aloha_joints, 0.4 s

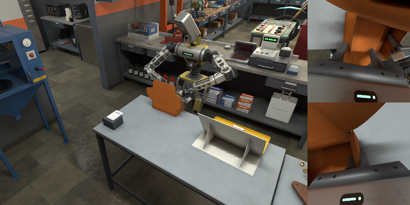R joints 44 30 -70 103 26 -79 64, 472 -91 824, 47 3 -88, 6 -100 0, 9. L joints 91 47 -117 104 103 -41 51, 422 121 879, 3 -46 -89, 6 -88 46, 68. Torso joints 445. Base. Camera 1669 894 1883, -63 -53 -56, -63 78 -3
[1.583, 0.819, -2.045, 1.820, 1.791, -0.715, 0.882, 0.61, 0.761, 0.516, -1.222, 1.792, 0.450, -1.381, 1.108, 0.09, 0.445, 0.000, 0.000, 0.000]

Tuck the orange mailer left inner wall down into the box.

[1.669, 0.602, -2.184, 1.774, 1.640, -0.818, 1.160, 0.49, 0.761, 0.515, -1.225, 1.787, 0.448, -1.379, 1.108, 0.07, 0.440, 0.000, 0.000, 0.000]
